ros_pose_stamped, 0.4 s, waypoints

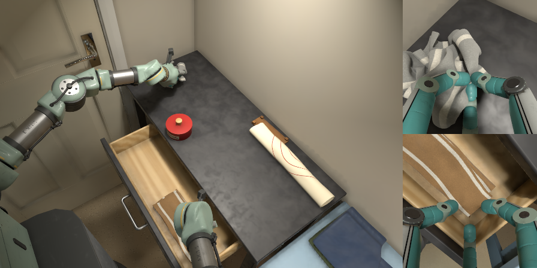R 501 -107 849, 14 16 -98, 28 -95 -11, 36, tips 0 -26 147, 22 13 147, -22 13 147. L 784 494 874, 62 42 -67, 76 -52 38, 1, tips 0 10 145, 8 -3 144, -7 -3 144. Base. Camera 336 -356 1732, 34 50 -80, 84 -55 2
right_pose: {position: {x: 0.5006, y: -0.1065, z: 0.8487}, orientation: {x: -0.985, y: -0.139, z: -0.080, w: 0.068}}
right_gripper: {position: 0.0355}
right_thumb: {thumb_x: 0.0000, thumb_y: -0.0260, thumb_z: 0.1467}
right_index: {index_x: 0.0224, index_y: 0.0127, index_z: 0.1468}
right_middle: {middle_x: -0.0222, middle_y: 0.0127, middle_z: 0.1470}
left_pose: {position: {x: 0.7844, y: 0.4939, z: 0.8742}, orientation: {x: -0.771, y: -0.489, z: -0.407, w: 0.011}}
left_gripper: {position: 0.0014}
left_thumb: {thumb_x: 0.0000, thumb_y: 0.0099, thumb_z: 0.1447}
left_index: {index_x: 0.0079, index_y: -0.0035, index_z: 0.1436}
left_middle: {middle_x: -0.0069, middle_y: -0.0032, middle_z: 0.1438}
base: {forward: 0.0000, left: 0.0000, turn_left: 0.000}

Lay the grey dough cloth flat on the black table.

right_gripper: {position: 0.0354}
right_thumb: {thumb_x: 0.0000, thumb_y: -0.0254, thumb_z: 0.1466}
right_index: {index_x: 0.0222, index_y: 0.0122, index_z: 0.1468}
right_middle: {middle_x: -0.0222, middle_y: 0.0128, middle_z: 0.1469}
left_pose: {position: {x: 0.7420, y: 0.4646, z: 1.0125}, orientation: {x: -0.748, y: -0.500, z: -0.426, w: -0.095}}
left_gripper: {position: 0.0000}
left_thumb: {thumb_x: 0.0000, thumb_y: -0.0030, thumb_z: 0.1375}
left_index: {index_x: -0.0090, index_y: 0.0046, index_z: 0.1326}
left_middle: {middle_x: 0.0099, middle_y: 0.0058, middle_z: 0.1326}
base: {forward: -0.0001, left: 0.0000, turn_left: 0.000}
